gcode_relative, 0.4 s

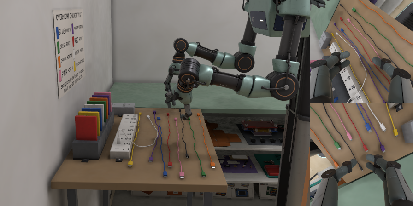R 445 -237 983, 10 5 -99, 91 -41 7, 21, tips 0 -20 145, 12 19 146, -12 18 147. L 446 125 998, 13 -61 -78, -61 57 -54, 52, tips 0 34 141, 12 -34 143, -12 -34 143. Base. Camera 510 1435 1398, 2 -96 -27, -100 -2 1

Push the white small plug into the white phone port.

T1 G91 G1 X-0.1 Y-0.3 Z0.0 A0.0 B0.0 C0.0 S21.0
T2 G91 G1 X-0.2 Y-0.4 Z0.1 A0.0 B0.0 C0.0 S126.1
T2 M100 (thumb) 0.0 22.7 -1.1
T2 M100 (index) 0.0 -20.0 -1.5
T2 M100 (middle) 0.0 -20.0 -1.5
